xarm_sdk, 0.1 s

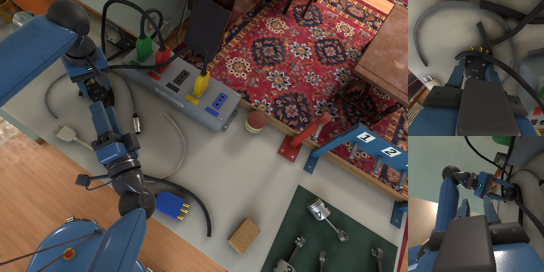R 509 113 1010, 47 87 14, 39 -6 -92, 34. L 574 247 904, -5 3 -100, 92 -40 -5, 49. Camera 392 -179 1485, 40 14 -90, 58 -80 13
right.set_servo_cartesian([508.5, 112.6, 1009.7, -81.1, -21.5, -31.6])
right.set_gripper_position(310)
left.set_servo_cartesian([573.8, 247.3, 904.0, -176.9, -0.4, 66.4])
left.set_gripper_position(447)

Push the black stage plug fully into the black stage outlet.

right.set_servo_cartesian([508.5, 112.6, 1009.8, -81.1, -21.5, -31.6])
left.set_servo_cartesian([566.8, 231.9, 915.2, -177.1, -0.2, 66.8])
left.set_gripper_position(323)
